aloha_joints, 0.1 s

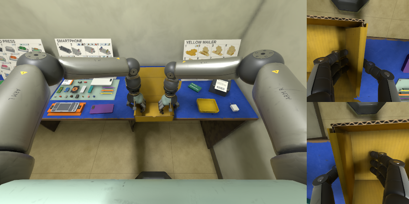R joints 93 17 -114 85 -69 3 65, 550 -96 22, 0 -3 -100, -5 100 -3, 60, tips 0 -39 145, 23 38 147, 0 38 147, -23 38 147. L joints 92 20 -109 87 -74 1 67, 550 110 39, 1 5 -100, 0 100 5, 30, tips 0 16 143, 23 -33 147, 0 -31 147, -23 -30 146. Torso joints 722. Base. Head 0 52. Camera 130 0 642, 61 0 -79, 0 -100 0
[1.599, 0.351, -1.895, 1.521, -1.294, 0.009, 1.172, 0.24, 0.000, 0.016, 0.143, 0.023, -0.033, 0.147, 0.000, -0.031, 0.147, -0.023, -0.030, 0.146, 1.615, 0.300, -1.983, 1.488, -1.205, 0.058, 1.142, 0.48, 0.000, -0.039, 0.145, 0.023, 0.038, 0.147, 0.000, 0.038, 0.147, -0.023, 0.038, 0.147, 0.722, 0.000, 0.000, 0.000, 0.001, 0.907]

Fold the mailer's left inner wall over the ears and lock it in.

[1.610, 0.335, -1.928, 1.499, -1.277, 0.037, 1.166, 0.20, 0.000, 0.015, 0.144, 0.023, -0.031, 0.147, 0.000, -0.029, 0.147, -0.023, -0.026, 0.146, 1.606, 0.285, -1.993, 1.471, -1.210, 0.057, 1.140, 0.47, 0.000, -0.040, 0.145, 0.023, 0.038, 0.147, 0.000, 0.038, 0.147, -0.023, 0.042, 0.147, 0.723, 0.000, 0.000, 0.000, 0.001, 0.907]
